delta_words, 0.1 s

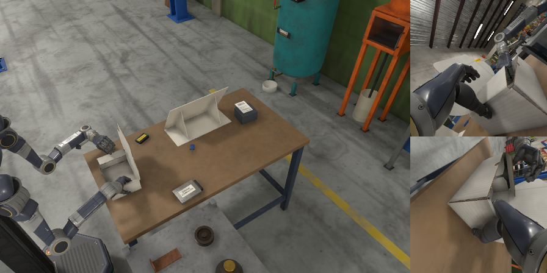R -475 1366 1004, 45 86 22, -47 2 88, 4, tips 16 32 124, 21 51 124, 5 51 125, -13 51 120, -27 50 109. L -592 1268 1195, 71 56 -42, -32 79 52, 89, tips 14 13 123, 21 -90 125, 4 -91 125, -12 -90 121, -28 -93 108. Base. Camera 2186, -3 69 72, 100 4 0

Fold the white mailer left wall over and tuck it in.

R left 1 down 6 tipaway 0 close 4t503529488i500498499m500490494r501495498l502496498 L left 1 down 8 away 3 tipaway 1 tipleft 1 close 10t501497501i500507500m500506500r500508500l500507501 B500500500
